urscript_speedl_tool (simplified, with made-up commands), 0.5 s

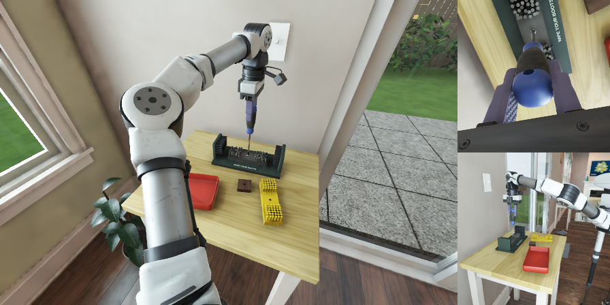R 75 291 574, 0 100 1, -37 1 -93, 32. Base. Head -14 38. Camera 503, 0 62 78, 100 0 0

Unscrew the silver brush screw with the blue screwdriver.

speedl(in_tool([0.001, -0.002, -0.015, -0.01, 0.00, 0.86]), a=5)
rq_move(203)
set_base([0.000, 0.000, 0.000])
set_head([0.00, 0.00])
